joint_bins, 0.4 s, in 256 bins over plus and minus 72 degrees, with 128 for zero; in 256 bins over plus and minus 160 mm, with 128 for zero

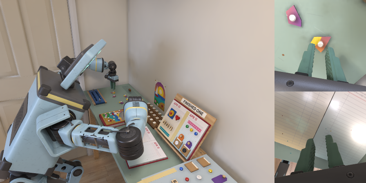R joints 137 55 -96 123 -81 90 -144, 438 -236 82, 1 0 -100, 51 -86 0, 21. L joints 145 61 -119 76 -77 84 31, 560 500 55, -1 0 -100, -34 94 0, 21. Torso joints 307. Base. Camera 63 -1037 769, 39 82 -42, 90 -43 1

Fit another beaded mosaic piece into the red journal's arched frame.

128 128 128 128 128 128 128 48 127 128 128 127 128 127 127 48 128 128 128 128
